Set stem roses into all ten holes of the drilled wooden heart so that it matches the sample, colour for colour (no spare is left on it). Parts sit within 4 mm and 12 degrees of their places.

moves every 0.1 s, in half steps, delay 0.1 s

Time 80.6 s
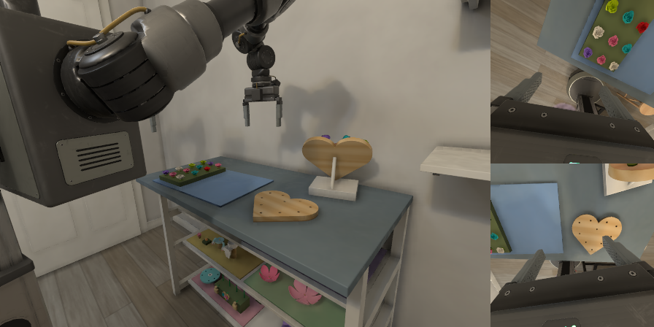C515 R513522453500600500587500450110e519440391 L385527506500600500587500451110e328443485

hold
R500494500 L500494500
R500480500e500482500 L500480500e500482500
R500462500e500464500 L500462500e500464500
R500448500e500450500 L500448498e500450500
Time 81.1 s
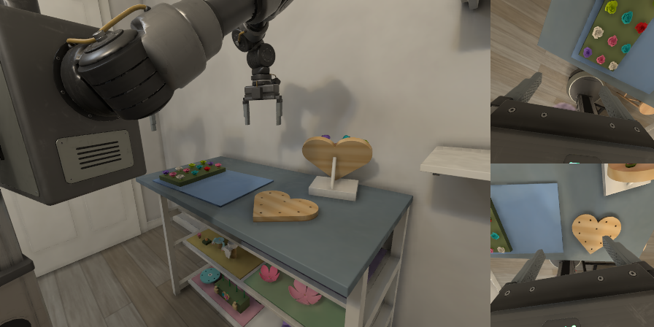C515 R513518453500600500587500450110e518436391 L385523506500600500587500451110e328439485

R499444498e498448500 L499444498e500448498
R499446498e498450500 L499446498e500450498
R500454500e500454500 L500454500e500454500
R502468500e503460503 L500468500e501460504
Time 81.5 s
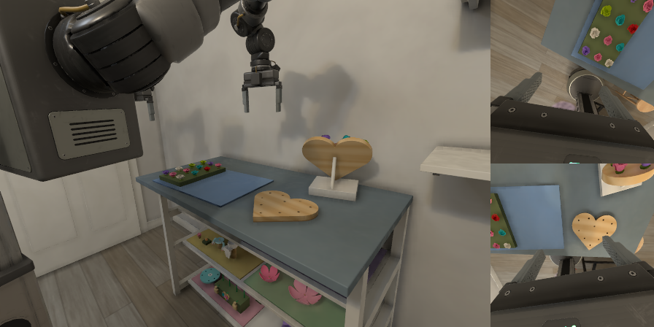C515 R513507452500600500587500451110e518426391 L385513506500600500587500451110e328429485

hold
R500498500
L500502500
hold
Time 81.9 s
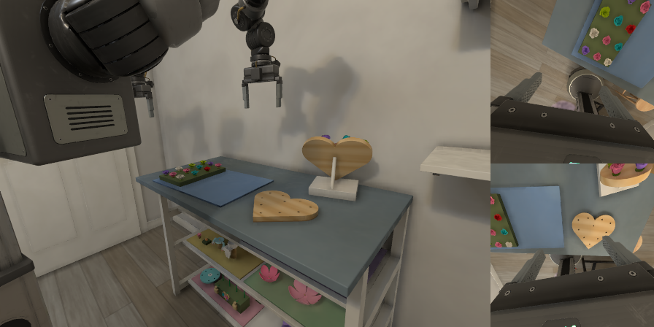C515 R513506453500600500587500450110e519424391 L385511506500600500587500451110e328426485

hold
hold
B500500497
B500500490
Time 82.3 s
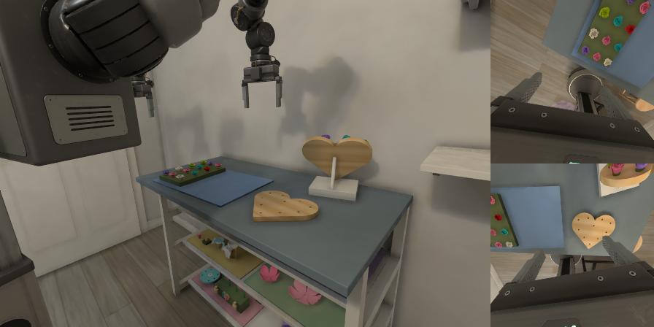C515 R513506452500600500587500450110e519424391 L385511506500600500587500450110e329426485

B500500480
R502500499 B500500470
L504498499 B500500460
R503500497 B500500451
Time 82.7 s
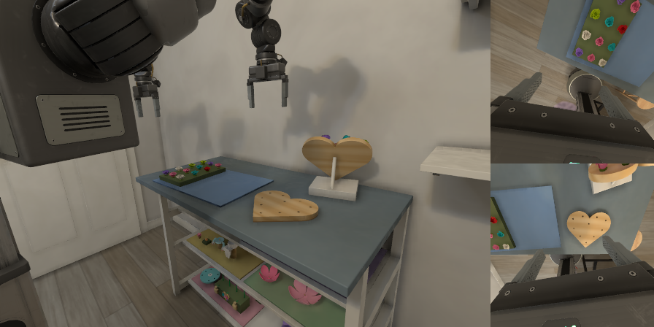C515 R520506443500600500583500444110e521424381 L397511506500600500583500444110e339426490

R503500497 L504500499 B500500442
B500500436
B500500429
R501498496 L500498498 B500500424
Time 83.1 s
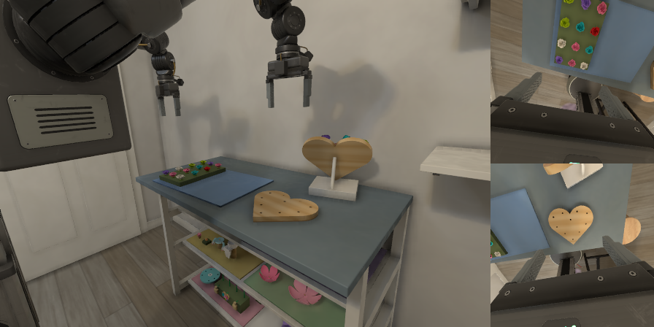C515 R534506418500600500571500430110e523424357 L424511503500600500571500430110e364426497

B500500420
L501498496 B500500418
B500500415
B500500414
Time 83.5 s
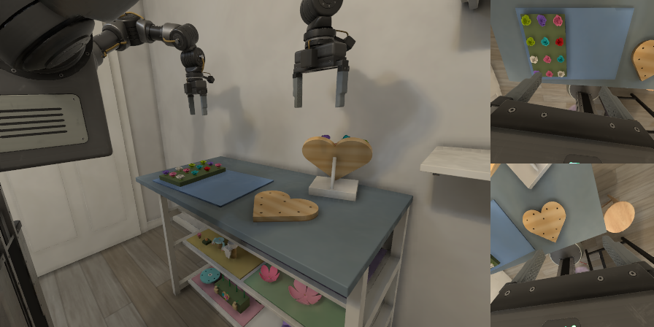C515 R544505382500600500553500415110e520424326 L457511491500600500553500415110e398426500

B500500415
B500500419
B500500420
B500500426
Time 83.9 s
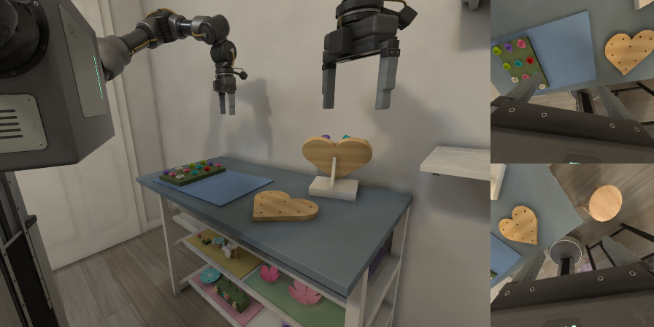C515 R546506345500600500531500405110e509424296 L487511471500600500531500405110e431426494

B500500430
B500500437
R500500502 B500500445
L498500501 B500500454
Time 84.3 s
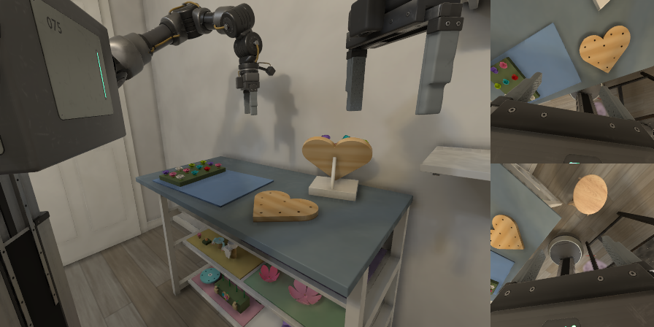C515 R541506317500600500513500401110e495424276 L506511452500600500513500401110e456426484

L497500503 B500500463
B500500473
R499498504 L499500504 B500500483
R501500506 L499500504
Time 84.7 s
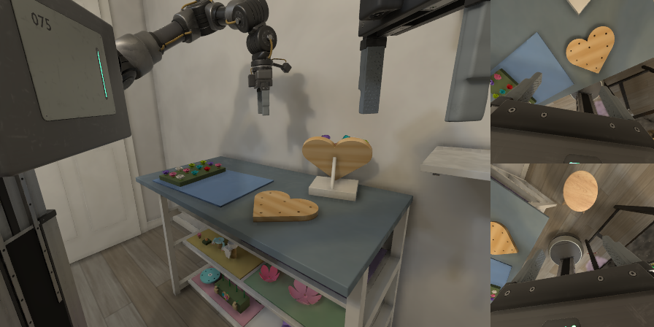C515 R537506304500600500505500400110e488424267 L514511441500600500505500400110e466426478

R501500504 L499500504
hold
hold
hold
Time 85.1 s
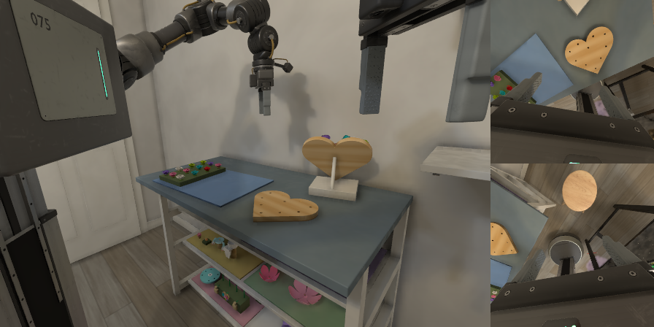C515 R537506305500600500504500400110e488424267 L514511442500600500505500400110e466426478

hold
hold
hold
L504504519499502496460
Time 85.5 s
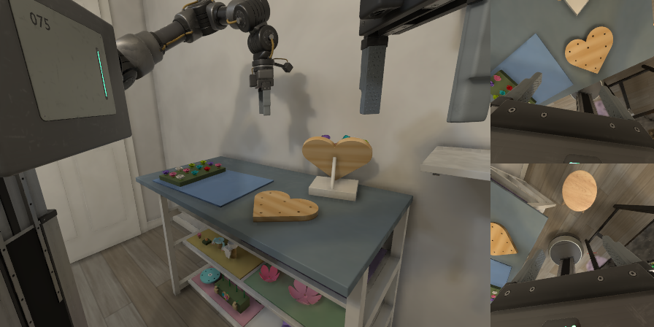C515 R537506305500600500504500400110e488424267 L514511442500600500505500400110e466426478

L509506539498506489460
L518512564498510483460
L522514581497512479500
L528518601496514474460
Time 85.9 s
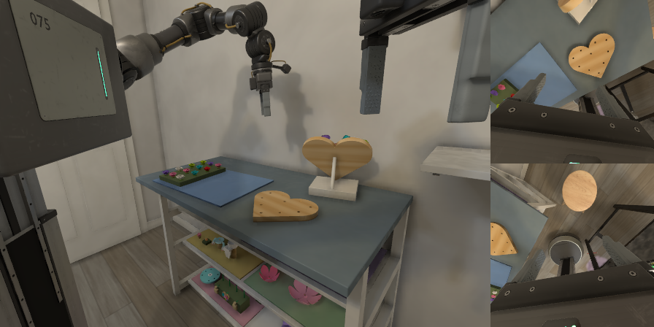C515 R537506305500600500505500400110e488424267 L517513453510600498498498400082e460431487

L529518612496516472460
L531520614497516470471e433566577
L531518612497516470500e432578572
L531518612497516470500e434578563
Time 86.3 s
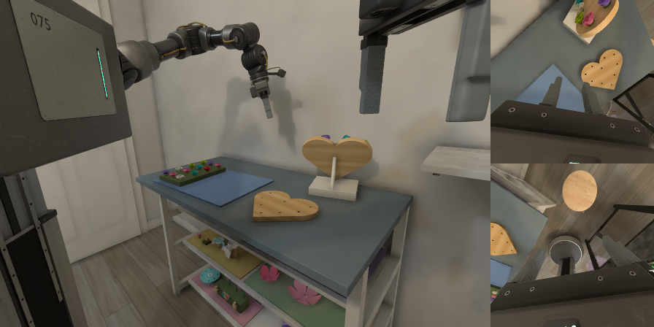C515 R537506305500600500505500400110e488424267 L523517475528596493487497401038e447443503

L531518614497516470500e436576553
L531518614497518469500
L529518612497516470500
L525514596498514473500
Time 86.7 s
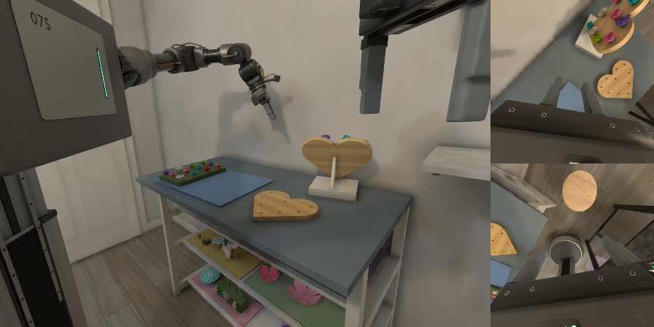C515 R537506305500600500504500400110e488424267 L529521498546588486475498403038e436456511

L521510577497512479500
L516506555498508483500
L512504536498506489500
L506502518
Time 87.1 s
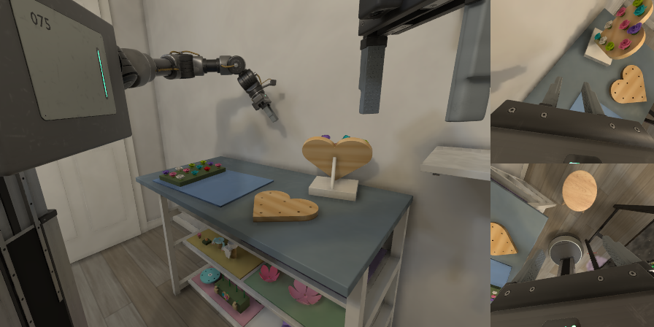C515 R537506305500600500505500400110e488424267 L532523510555582481468499405038e433461513

L502500509501502496500
L501498502500500498500
hold
hold
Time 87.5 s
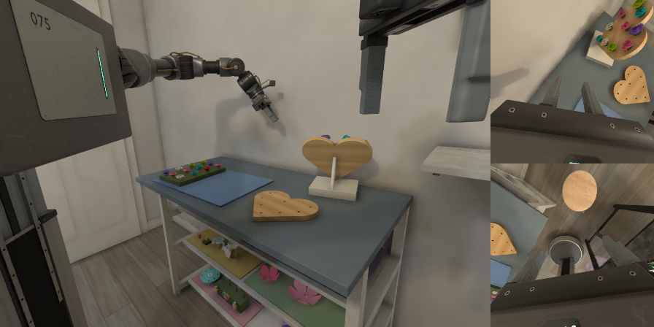C515 R537506305500600500504500400110e488424267 L533523512555581481467500405038e433461513

hold
L487506503501502502500
L470514507505504505500
L448526512508506510500
L430534517509506514500
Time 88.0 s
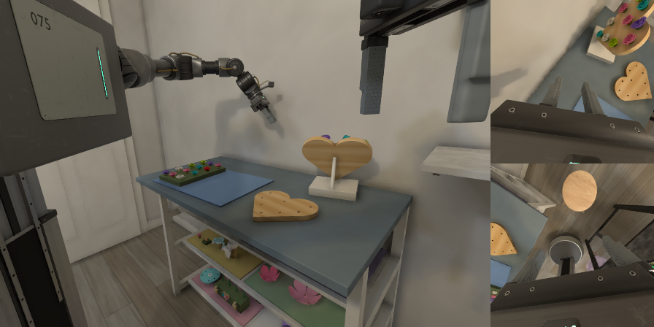C515 R537506305500600500505500400110e488424267 L528525513552583482465502406038e430462514

L413544523510508517500
L404550525512510519500
L400552526513512522500
L400552526513512522500
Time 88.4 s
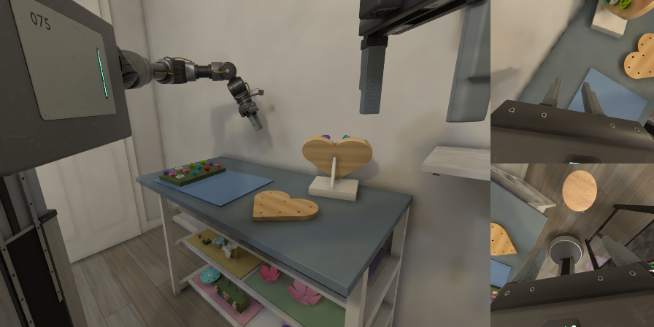C515 R537506305500600500505500400110e488424267 L510535518541590486459504409038e421466516

L398554525511512523500
L398554525511512523500
L400554526511510523500
L400556526511510523500
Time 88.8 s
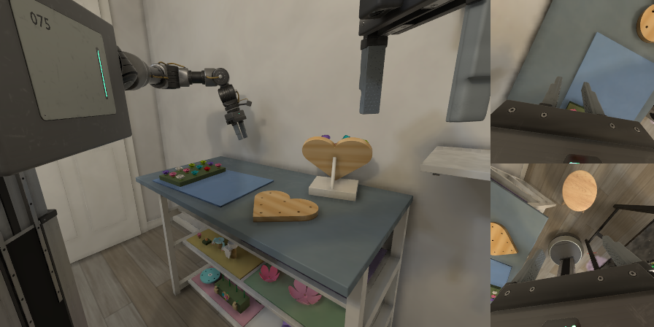C515 R537506305500600500504500400110e488424267 L489545523525596491451504413038e413472517

L401556526511510523500
L402556524511510523500
L406562523511510523500
L413566523509510523500
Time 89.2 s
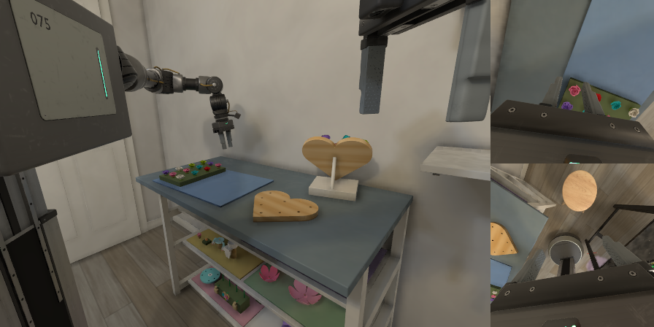C515 R537506305500600500504500400110e488424267 L470557528510599497445503417038e406476518

L430560519506508518500
L445550514506504512500
L470538507503502507500
L491528502
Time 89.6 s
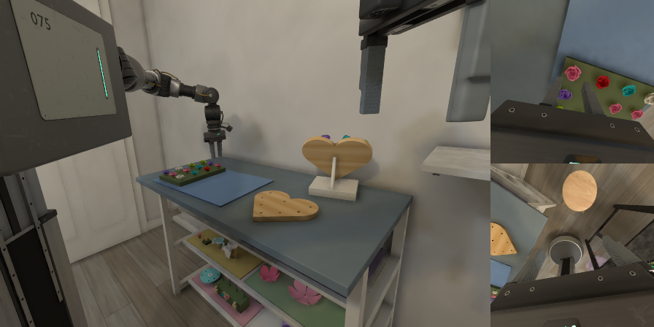C515 R537506305500600500505500400110e488424267 L458568531500600500441500419038e403477518

L504518499
L505510497
hold
hold
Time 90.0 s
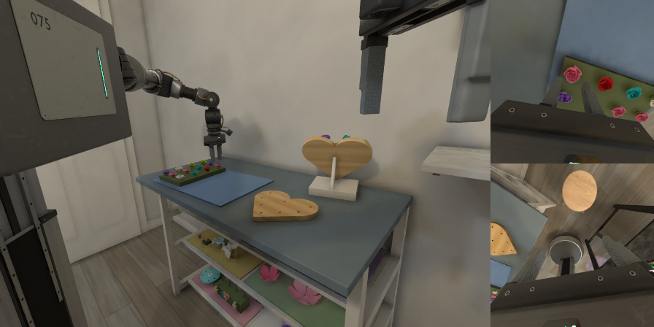C515 R537506305500600500504500400110e488424267 L459571531500600500441500419038e405477518

hold
hold
L507504496
L514510493
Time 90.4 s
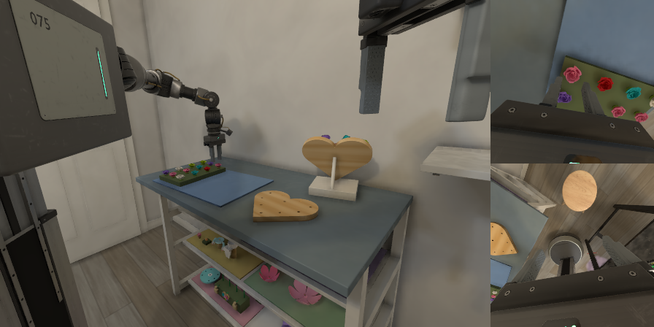C515 R537506305500600500505500400110e488424267 L459571530500600500441500419038e405477518

L514514493
L509518496
L502518499
L500518500
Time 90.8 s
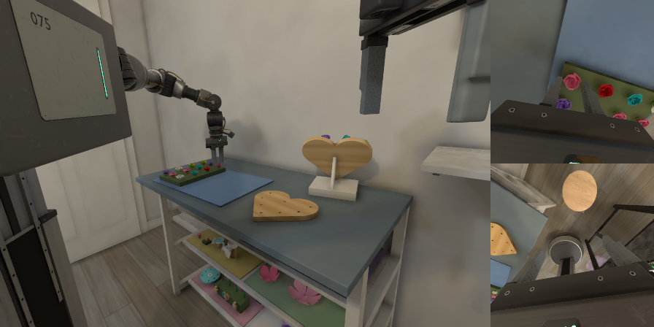C515 R537506305500600500505500400110e488424267 L461574529499600500441500419038e409476518

L500518500
L498520500500500500484
L500516500
L500510500
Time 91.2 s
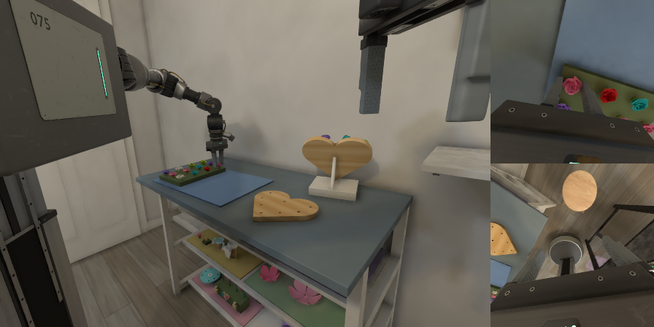C515 R537506305500600500505500400110e488424267 L461578529499600500441500419028e411476518

hold
hold
hold
hold
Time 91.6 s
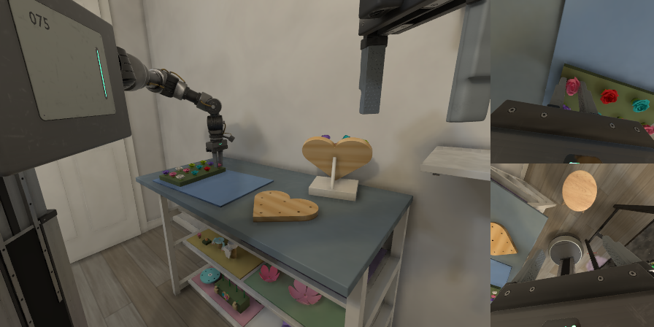C515 R537506305500600500505500400110e488424267 L461578529500600500441500419023e411476517

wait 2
L500498500
L500490500
L500470500
L503454495
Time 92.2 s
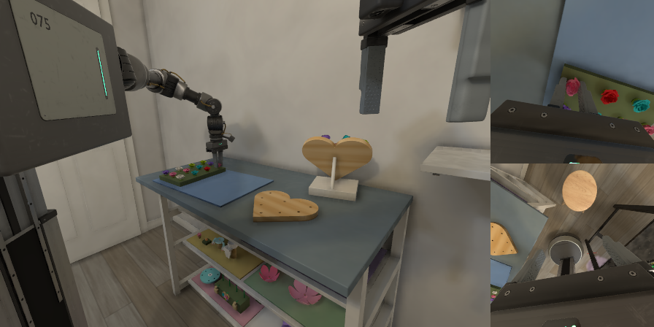C515 R537506305500600500504500400110e488424267 L461577529500600500441500419023e410476518

L515450479
L531456456
L551466432500502500500
L563474416
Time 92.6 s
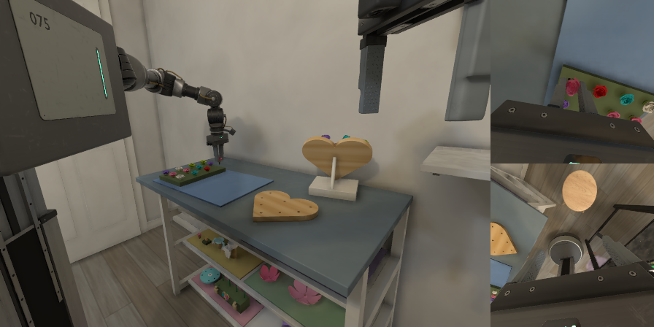C515 R537505305500600500504500400110e488424267 L465568524500600500441500419023e411475518

L566482409500504500500
L569486405
L567490405
L570494403500502500500
